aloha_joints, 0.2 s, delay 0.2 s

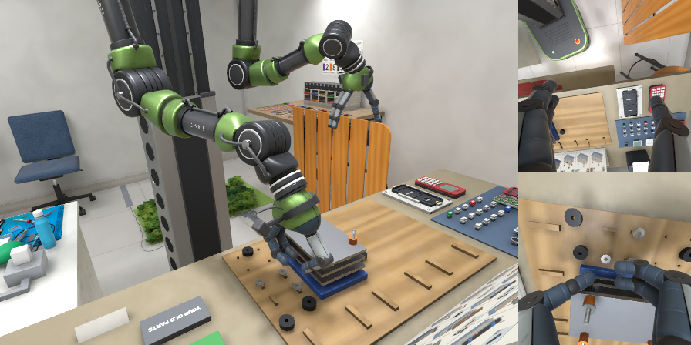R joints -11 5 78 -9 -44 -165, 552 -144 63, 0 0 -100, -100 -1 0, 24, tips 0 -21 130, 12 20 131, -12 20 131. L joints 8 -17 127 -33 -86 -129, 371 320 222, 0 0 -100, 44 90 0, 126, tips 0 75 145, 12 -74 147, -12 -74 147. Torso joints 840. Base. Camera 857 -473 429, -71 60 -37, 66 75 -7
[0.133, -0.298, 2.221, -0.568, -1.497, -2.247, 1.00, 0.000, 0.075, 0.145, 0.012, -0.074, 0.147, -0.012, -0.074, 0.147, -0.186, 0.090, 1.369, -0.162, -0.774, -2.887, 0.19, 0.000, -0.021, 0.130, 0.012, 0.020, 0.131, -0.012, 0.020, 0.131, 0.840, 0.000, 0.000, 0.000]

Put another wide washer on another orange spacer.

[0.133, -0.297, 2.220, -0.569, -1.497, -2.247, 1.00, 0.000, 0.075, 0.145, 0.012, -0.074, 0.147, -0.012, -0.074, 0.147, -0.186, 0.107, 1.278, -0.174, -0.702, -2.869, 0.19, 0.000, -0.021, 0.130, 0.012, 0.020, 0.131, -0.012, 0.020, 0.131, 0.840, 0.000, 0.000, 0.000]
